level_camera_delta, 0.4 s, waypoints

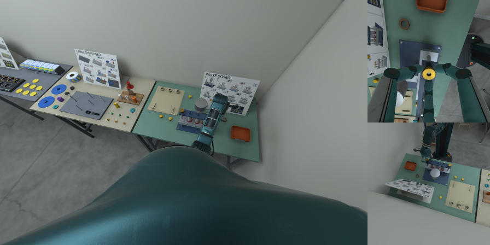R 217 699 438, 0 100 0, -58 0 -82, 34, tips 0 -25 152, 22 12 153, -22 13 153. Base. Camera 902, 0 87 49, 100 0 0

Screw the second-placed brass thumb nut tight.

R500501500500503500479t500504501i495497500m505497500 B500500500
